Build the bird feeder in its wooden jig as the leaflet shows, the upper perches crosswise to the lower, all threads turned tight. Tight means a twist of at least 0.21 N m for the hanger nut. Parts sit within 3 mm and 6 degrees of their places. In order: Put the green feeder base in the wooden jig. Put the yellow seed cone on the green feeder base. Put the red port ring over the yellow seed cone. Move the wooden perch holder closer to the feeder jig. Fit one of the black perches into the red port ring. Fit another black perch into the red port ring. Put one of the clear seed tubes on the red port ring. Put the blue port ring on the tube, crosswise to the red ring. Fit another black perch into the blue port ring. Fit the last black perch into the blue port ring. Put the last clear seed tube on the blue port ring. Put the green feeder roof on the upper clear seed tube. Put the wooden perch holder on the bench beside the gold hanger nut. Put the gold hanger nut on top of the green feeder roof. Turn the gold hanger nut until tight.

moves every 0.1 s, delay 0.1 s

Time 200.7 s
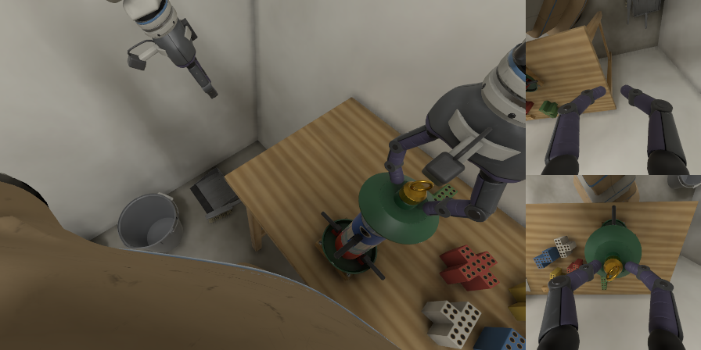C560 R547568285500600500429501571035t500474646i500525646e591485254 L471588358531594515456500590021t500519646i500481646e401512325 E523560

R500499498500442500500
R500499498500443500500
R500499498500442500500e497494496
R501499498500442500500
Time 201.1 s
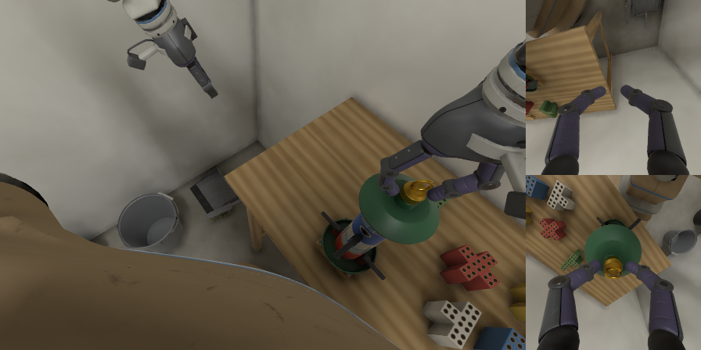C560 R547568285500600500400500497035t500474646i500525646e590482252 L471588358531594515456500590021t500519646i500481646e401512325 E523560

R501499498500441500500
R501499498499443500500e496495496
R501499498499443500500
R500499498500442500500
